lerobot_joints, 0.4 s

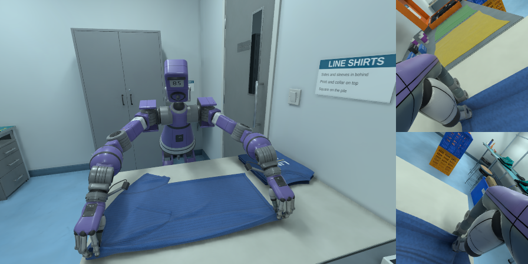R joints 111 29 -72 35 -121 40 -160, 797 -339 833, 20 -3 -98, 97 -16 21, 0, tips 14 37 125, 22 52 126, 1 52 126, -12 47 122. L joints 108 27 -63 41 53 -49 19, 788 281 834, 14 1 -99, -99 -7 -14, 0, tips 16 -38 124, 22 -52 126, 4 -52 126, -12 -47 122. Torso joints 313. Base. Camera 1284 -113 1334, -94 19 -30, 20 98 -2
{"right_j1.pos": 110.9, "right_j2.pos": 29.4, "right_j3.pos": -71.6, "right_j4.pos": 34.6, "right_j5.pos": -121.4, "right_j6.pos": 40.3, "right_j7.pos": -159.6, "right_grip.pos": 0, "right_thumb_x.pos": 14.4, "right_thumb_y.pos": 37.1, "right_thumb_z.pos": 125.4, "right_index_x.pos": 21.8, "right_index_y.pos": 51.9, "right_index_z.pos": 126.2, "right_middle_x.pos": 0.9, "right_middle_y.pos": 52.4, "right_middle_z.pos": 126.4, "right_ring_x.pos": -12.4, "right_ring_y.pos": 47.2, "right_ring_z.pos": 122.0, "left_j1.pos": 108.5, "left_j2.pos": 27.1, "left_j3.pos": -63.4, "left_j4.pos": 41.1, "left_j5.pos": 52.9, "left_j6.pos": -48.5, "left_j7.pos": 19.0, "left_grip.pos": 0, "left_thumb_x.pos": 15.8, "left_thumb_y.pos": -37.5, "left_thumb_z.pos": 124.3, "left_index_x.pos": 21.9, "left_index_y.pos": -51.5, "left_index_z.pos": 126.0, "left_middle_x.pos": 3.7, "left_middle_y.pos": -52.0, "left_middle_z.pos": 125.6, "left_ring_x.pos": -12.4, "left_ring_y.pos": -47.3, "left_ring_z.pos": 121.9, "t1.pos": 313.0, "forward.pos": 0.0, "left.pos": 0.0, "turn_left.pos": 0.0}

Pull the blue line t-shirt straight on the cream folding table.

{"right_j1.pos": 110.9, "right_j2.pos": 27.8, "right_j3.pos": -71.2, "right_j4.pos": 31.4, "right_j5.pos": -120.4, "right_j6.pos": 39.2, "right_j7.pos": -161.6, "right_grip.pos": 0, "right_thumb_x.pos": 20.1, "right_thumb_y.pos": 79.3, "right_thumb_z.pos": 102.7, "right_index_x.pos": 18.0, "right_index_y.pos": 26.1, "right_index_z.pos": 112.9, "right_middle_x.pos": 4.7, "right_middle_y.pos": 38.7, "right_middle_z.pos": 119.2, "right_ring_x.pos": -12.4, "right_ring_y.pos": 47.8, "right_ring_z.pos": 122.0, "left_j1.pos": 109.6, "left_j2.pos": 23.8, "left_j3.pos": -62.8, "left_j4.pos": 33.9, "left_j5.pos": 54.9, "left_j6.pos": -47.3, "left_j7.pos": 14.5, "left_grip.pos": 0, "left_thumb_x.pos": 20.4, "left_thumb_y.pos": -75.4, "left_thumb_z.pos": 103.7, "left_index_x.pos": 18.1, "left_index_y.pos": -27.5, "left_index_z.pos": 113.8, "left_middle_x.pos": 4.9, "left_middle_y.pos": -40.0, "left_middle_z.pos": 119.2, "left_ring_x.pos": -12.4, "left_ring_y.pos": -47.7, "left_ring_z.pos": 121.9, "t1.pos": 313.0, "forward.pos": -0.2, "left.pos": 0.0, "turn_left.pos": 0.0}
